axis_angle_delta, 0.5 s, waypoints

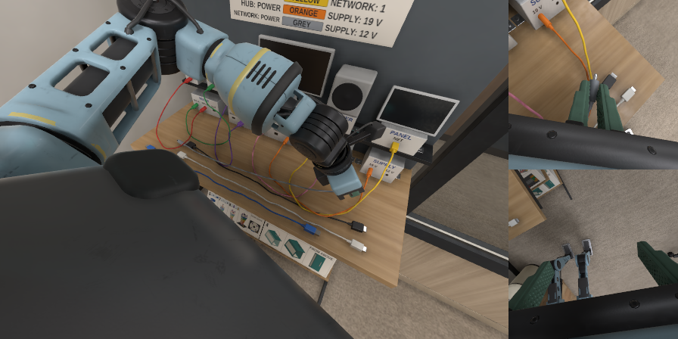R 433 -276 306, 0 0 -100, 0 -100 0, 110. L 522 81 123, 44 -38 -81, -66 -75 -1, 11. Base. Head 44 50. Camera 175 54 509, 46 45 -77, 70 -71 0

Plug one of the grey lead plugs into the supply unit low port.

right position: 0.0 0.0 0.0
left position: 2.0 -1.2 1.6; rotation: 0.00 0.00 1.00 21.1; gripper: 0.0
base: 0.0 0.0 0.0
head: -0.1 0.0
